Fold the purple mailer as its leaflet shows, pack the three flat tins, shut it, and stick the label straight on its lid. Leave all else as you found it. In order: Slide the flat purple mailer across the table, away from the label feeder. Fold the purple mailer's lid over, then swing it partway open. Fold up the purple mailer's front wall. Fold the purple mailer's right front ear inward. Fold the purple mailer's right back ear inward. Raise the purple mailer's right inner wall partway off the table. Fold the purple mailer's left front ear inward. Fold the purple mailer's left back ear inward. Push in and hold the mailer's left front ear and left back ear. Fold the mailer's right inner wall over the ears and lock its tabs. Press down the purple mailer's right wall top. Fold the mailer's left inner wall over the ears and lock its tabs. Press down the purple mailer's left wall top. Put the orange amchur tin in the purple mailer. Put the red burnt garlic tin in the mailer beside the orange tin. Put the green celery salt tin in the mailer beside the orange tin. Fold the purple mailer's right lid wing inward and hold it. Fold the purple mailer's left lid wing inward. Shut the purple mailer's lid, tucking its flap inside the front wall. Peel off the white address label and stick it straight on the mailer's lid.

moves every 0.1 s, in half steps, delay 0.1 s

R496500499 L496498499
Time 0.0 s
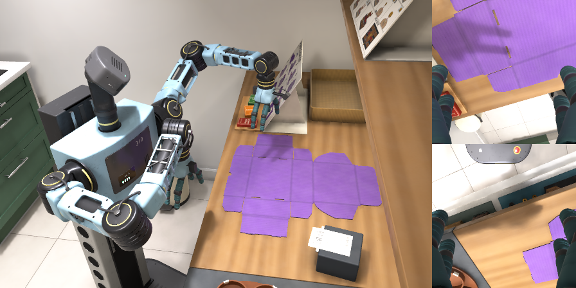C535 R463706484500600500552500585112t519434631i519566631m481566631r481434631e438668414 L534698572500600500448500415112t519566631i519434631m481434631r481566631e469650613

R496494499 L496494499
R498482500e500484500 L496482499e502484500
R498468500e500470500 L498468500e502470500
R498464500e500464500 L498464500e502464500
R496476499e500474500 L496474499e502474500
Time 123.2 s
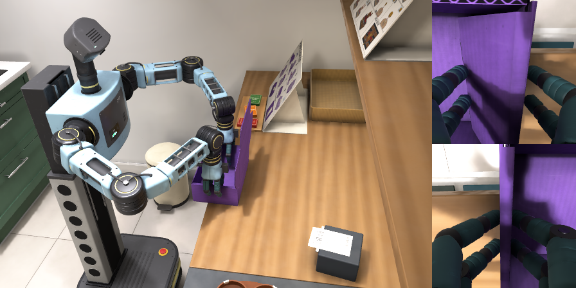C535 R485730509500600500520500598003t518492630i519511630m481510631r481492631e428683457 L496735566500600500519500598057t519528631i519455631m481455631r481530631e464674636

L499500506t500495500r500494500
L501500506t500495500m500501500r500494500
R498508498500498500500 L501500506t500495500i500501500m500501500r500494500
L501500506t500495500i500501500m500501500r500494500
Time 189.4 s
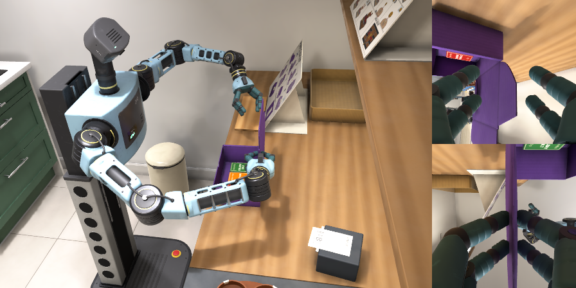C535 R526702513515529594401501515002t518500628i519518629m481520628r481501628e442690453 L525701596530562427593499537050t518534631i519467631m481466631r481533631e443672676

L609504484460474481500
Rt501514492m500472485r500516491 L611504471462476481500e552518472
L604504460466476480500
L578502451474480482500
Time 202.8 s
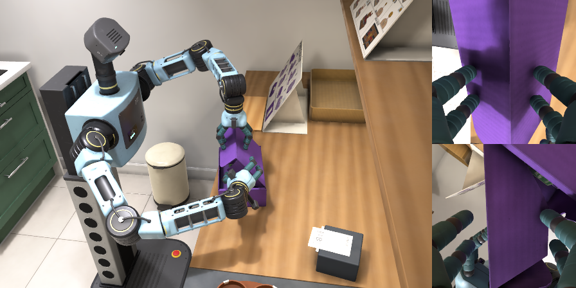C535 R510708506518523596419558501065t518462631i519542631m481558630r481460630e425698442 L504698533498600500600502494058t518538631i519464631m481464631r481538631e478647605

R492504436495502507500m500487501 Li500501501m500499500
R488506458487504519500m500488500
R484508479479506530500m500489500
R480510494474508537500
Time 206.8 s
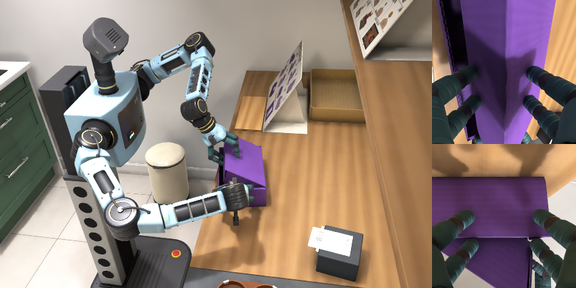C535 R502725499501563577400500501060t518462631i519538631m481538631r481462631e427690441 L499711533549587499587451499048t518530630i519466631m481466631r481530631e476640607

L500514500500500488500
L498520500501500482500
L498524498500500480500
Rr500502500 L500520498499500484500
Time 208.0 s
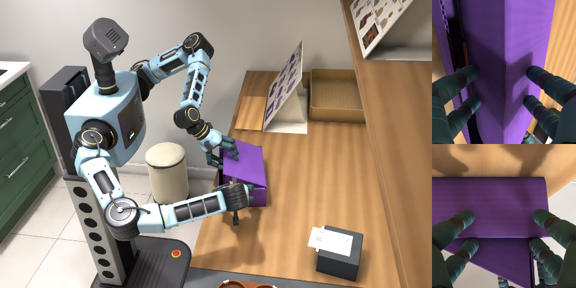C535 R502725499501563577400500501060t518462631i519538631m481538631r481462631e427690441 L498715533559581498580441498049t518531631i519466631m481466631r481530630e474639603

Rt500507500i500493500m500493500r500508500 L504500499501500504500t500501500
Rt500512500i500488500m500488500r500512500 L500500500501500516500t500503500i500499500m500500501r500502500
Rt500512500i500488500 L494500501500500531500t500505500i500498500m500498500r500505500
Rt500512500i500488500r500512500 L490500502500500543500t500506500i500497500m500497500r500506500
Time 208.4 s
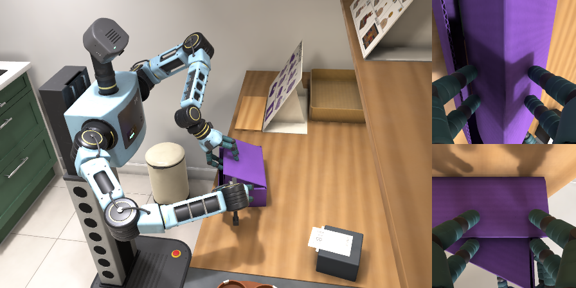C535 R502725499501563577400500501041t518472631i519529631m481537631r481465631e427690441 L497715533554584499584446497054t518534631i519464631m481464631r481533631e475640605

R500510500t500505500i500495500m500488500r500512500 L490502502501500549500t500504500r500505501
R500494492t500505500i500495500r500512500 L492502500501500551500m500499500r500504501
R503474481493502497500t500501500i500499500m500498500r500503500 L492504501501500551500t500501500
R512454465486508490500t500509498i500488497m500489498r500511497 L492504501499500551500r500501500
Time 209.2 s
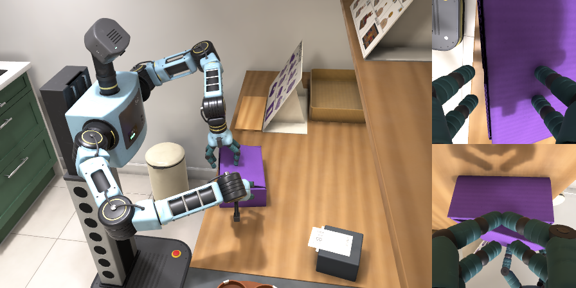C535 R507714489514573567401511509000t518491627i519504625m481509626r481495624e424684437 L494717533505600500600495498061t518539631i519462631m481462631r481540631e480651608

R539446448466522472500 L494526503t500497500i500505500m500505500r500495500
R539446448466522472500 L494522503t500493499i500510499m500510499r500489499
R537446450467522474500 L496518503t500493499i500511499m500511499r500488499
R532452455469520477500 Li500506499m500506499r500491499
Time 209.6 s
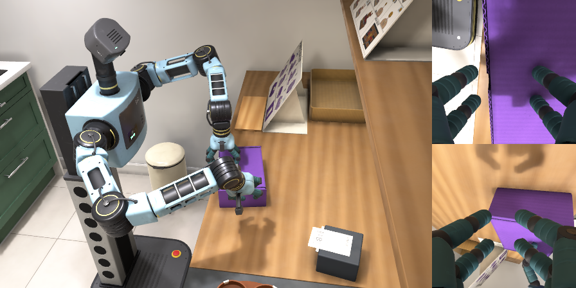C535 R514706480533581549406528517024t518479631i519520631m481520631r481480631e423679436 L493721533500600500600500498048t518533630i519469630m481469631r481534631e481653608

R526462465476516480500m500501500 Lt500504501i500493501m500493501r500504501
R516476479483510487500 Li500491501m500491501r500507501
Lt500506501r500508501
Lt500506500r500508500
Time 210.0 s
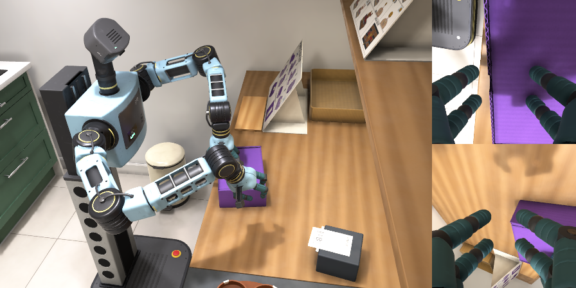C535 R517701475543582538410538520025t518479631i519520631m481521631r481480631e422677435 L493721533500600500600500498054t518535631i519464631m481464631r481535631e481653608

Lr500507500
Lt500505500r500507500
hold
hold
Lt500503501r500505501
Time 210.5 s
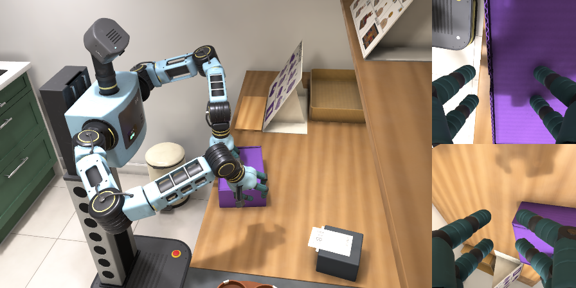C535 R517701475543582537410538520025t518479631i519520631m481521631r481480631e422677435 L493721533500600500600500498059t518538631i519463631m481463631r481539631e481653608

R501500504
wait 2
R501500504 Lr500502500
Lt500502500
Lr500501500
Lt500501500i500501500m500501500r500502500
R504502497495506495500 L501492504t500489500i500512500m500512500r500489500
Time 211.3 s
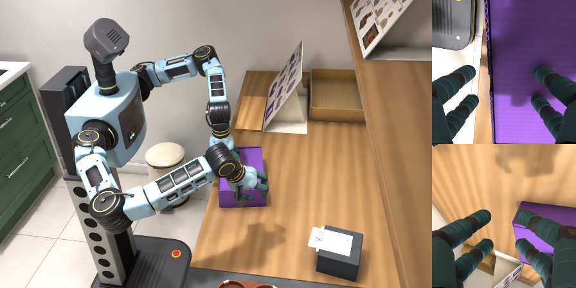C535 R518701475543582537410538520025t518479631i519520631m481521631r481480631e423677435 L493721533501600500600499498059t518538631i519463631m481463631r481540631e481653608

R512504490486514488500 L501470504t500488500r500488500
R521506482476522480500 L506452519496508499500t500488500i500512500m500512500
R524504477469526475500e489490494 L512440541493518493500t500488500i500513500m500513500r500488500
R524504477467528474500 L518446564488530490500t500487500i500513500m500513500r500487500
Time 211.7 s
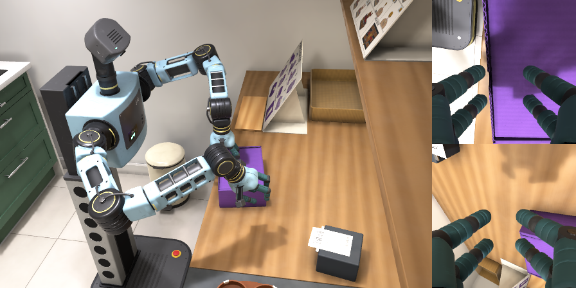C535 R521703472553581524415548524025t518479631i519520631m481521631r481480631e421676435 L494716535501600498600499494033t518525631i519476631m481476632r481528631e480651611

R526506477467528474500 L526460583486538488500t500489500i500508500m500506500r500487500
R528508476469528473500 L529472590483542487500t500494500i500506500m500506500r500494500
R532512476469528473500 L532478592483542485500t500497500r500494500
R534518473467530474500 L532480592483542485500t500494498i500509497m500510497r500492497e469512618
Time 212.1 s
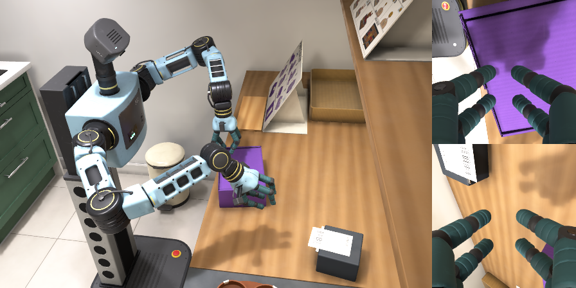C535 R526704467566575500427564526025t518479631i519520631m481521631r481480631e421676435 L499710548507599488596490473013t518514631i519485631m481484632r481517631e478651629

R539522470467530474500 L532480592483544485500t500499500i500501500m500502500r500497500e462514613
R547534467469528473500 L530480594483544485500
R558548465469526475500 L532480594483544485500r500501501
R566566463476520480500 L532480594483544485500m500498500
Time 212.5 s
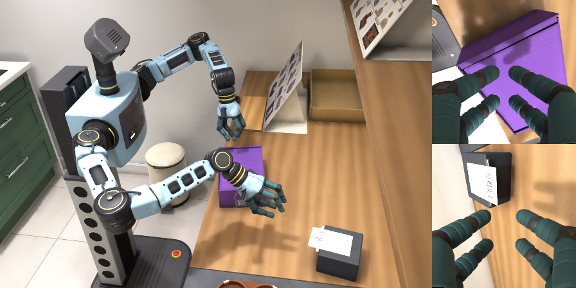C535 R534709461574563477441577524025t518479631i519520631m481521631r481480631e426679437 L504706563511596476585478453010t518513631i519487631m481487631r481514631e471654648

R569576465483514487500 L532482594483544487500
R562576470 L532482592483544487500
R548564477 L532482592483542485500
R532544486 L528482584483538485500
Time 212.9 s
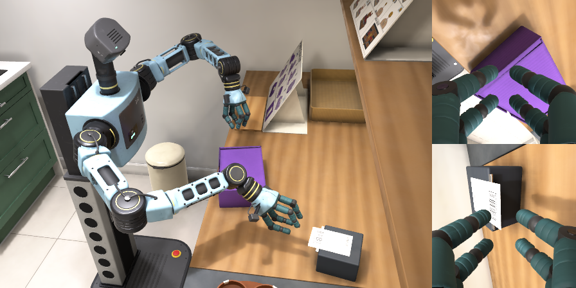C535 R544720456576558469447582522025t518479631i519520631m481521631r481480631e432684442 L510703577511592464569466436011t518513631i519486631m481486631r481514631e462660662

L524484571488532488500
L516488550490524492500
hold
hold
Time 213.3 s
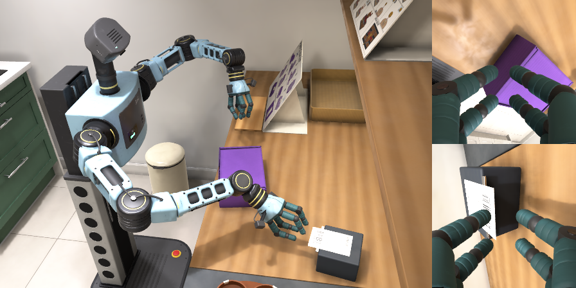C535 R546723455576557468447582522025t518479631i519520631m481521631r481480631e434686444 L513701587510589456557458429011t518513631i519486631m481486631r481514631e456663667

hold
hold
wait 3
R497498496
L496498499
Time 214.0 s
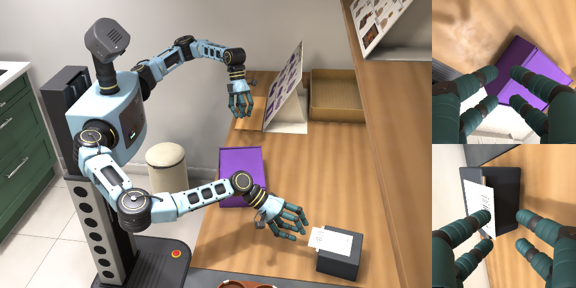C535 R547723455576557468447582522025t518479631i519520631m481521631r481480631e434686444 L513701587510589456556458429011t518513631i519486631m481486631r481514631e456663667

hold
hold
L498498500
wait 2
R507500495
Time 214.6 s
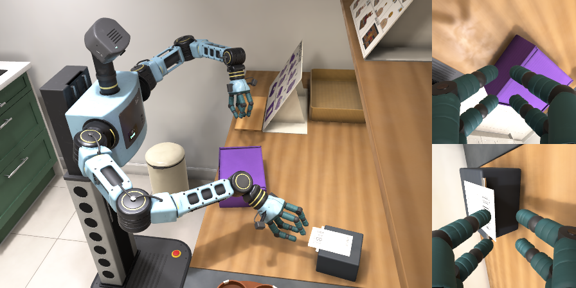C535 R546723455576557468447582522025t518479631i519520631m481521631r481480631e434686444 L513701587510589456556458429011t518513631i519486631m481486631r481514631e456663667

R522502488500498500500
R533504482500496500500
R539504478
R537502481
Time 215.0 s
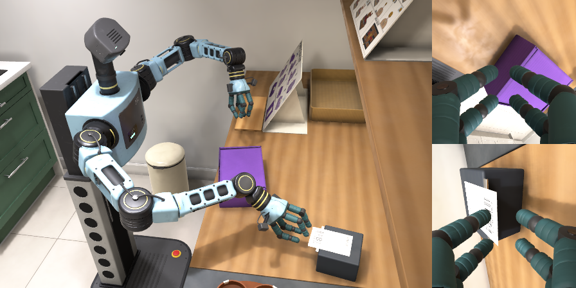C535 R550724453576558469447582521025t518479631i519520631m481521631r481480631e436686446 L513701587510589456556458429011t518513631i519486631m481486631r481514631e456663667

R532500484
R522498490
hold
hold
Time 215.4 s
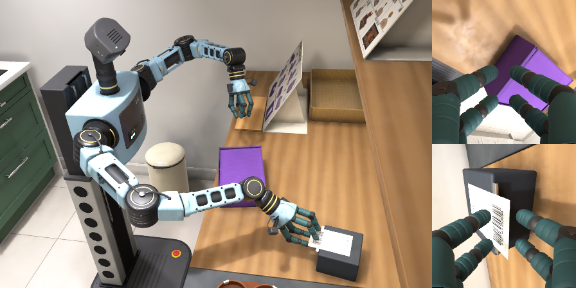C535 R556724450576558470446582521025t518479631i519520631m481521631r481480631e439686449 L513701587510589456556458429011t518513631i519486631m481486631r481514631e456663667

hold
hold
Rt500506500i500496500m500494500r500505500
hold
Rt500506500i500496500r500505500
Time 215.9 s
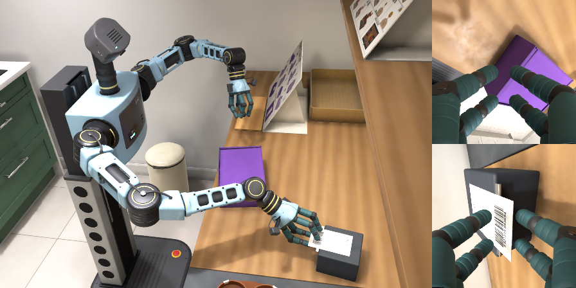C535 R556724450576557470447582521019t518483631i519518631m481517631r481482631e439686449 L513701587510589456556458429011t518513631i519486631m481486631r481514631e456663667

Rt500506500i500496500m500494500r500505500
Rt500506500i500496500m500494500r500505500
Rt500506500i500496500m500494500r500505500
Rt500506500i500496500m500494500r500505500
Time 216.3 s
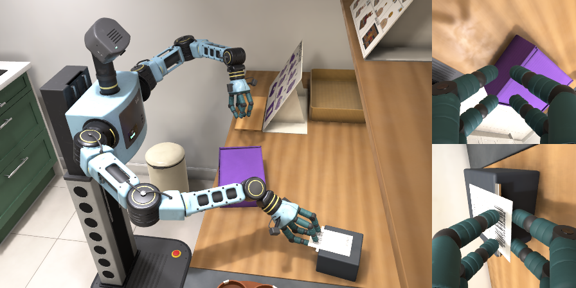C535 R556724450576557470447582521008t518490631i519514631m481511631r481488631e439686449 L513701587510589456556458429011t518513631i519486631m481486631r481514631e456663667

Rt500506500i500496500m500494500r500505500
Ri500496500m500494500r500505500
Rt500501499i500496500m500499499r500506499
Rt500502499i500499500m500497499r500502499
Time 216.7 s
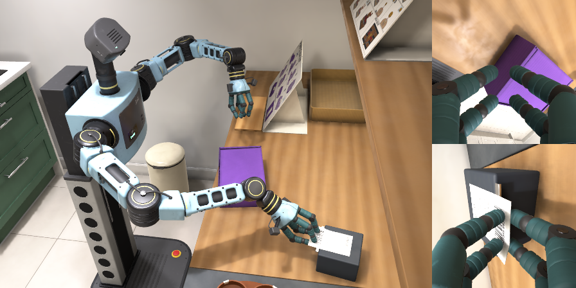C535 R556724450576557470447582521001t518493632i519511631m481508632r481492632e439686449 L513701587510589456556458429011t518513631i519486631m481486631r481514631e456663667

Rt500506497i500495498m500492496r500505497
hold
Rr500505498
hold
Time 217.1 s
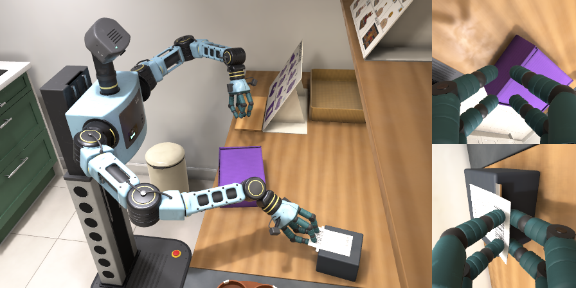C535 R556724450576557470447582521000t518494631i519509631m481508632r481493631e439686449 L513701587510589456556458429011t518513631i519486631m481486631r481514631e456663667

Rt500505498
Rm500492497
hold
R498496500
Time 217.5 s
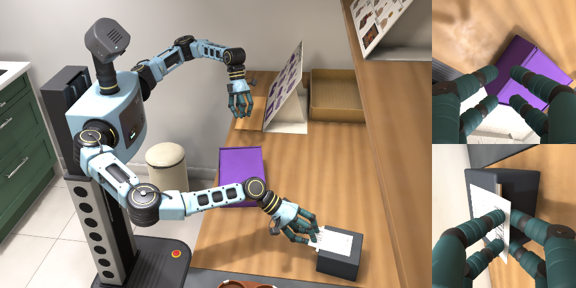C535 R556724450576557470447582521000t518494631i519509631m481507632r481493631e439686449 L513701587510589456556458429011t518513631i519486631m481486631r481514631e456663667

R498490500
R500480500
R502472498
R504464497 L497498494500502498500
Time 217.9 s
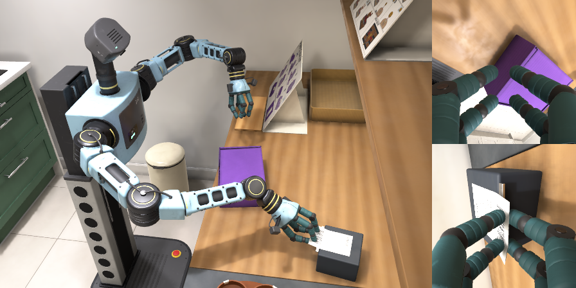C535 R556722450576557470446582521000t518495631i519509631m481506631r481493631e440685449 L513701587510589456556458429011t518513631i519486631m481486631r481514631e456663667

R506456497 L500498478497508494500
R507450497 L504496457492518489500
R507434497 L508496433486526482500
R506418499i500496498m500495498r500505498 L509496417482532479500
